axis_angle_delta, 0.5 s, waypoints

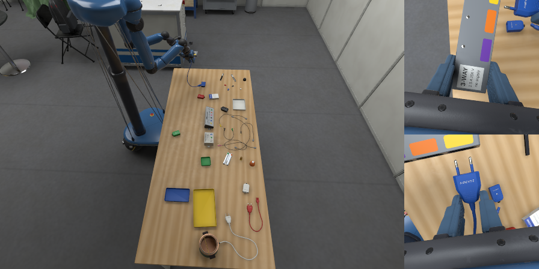R 508 -131 1032, 37 12 -92, 68 -71 18, 26. L 497 17 1030, 57 -36 -74, -69 -70 -18, 49. Base. Camera -205 -1678 2206, 28 53 -80, 88 -47 -1

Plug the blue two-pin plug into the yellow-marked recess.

right position: 1.4 1.4 0.4; rotation: -0.12 -0.08 -0.99 0.4; gripper: 0.0
left position: 0.0 0.0 0.0; rotation: -0.68 -0.73 -0.01 0.1; gripper: 4.0
base: 0.0 0.0 0.0
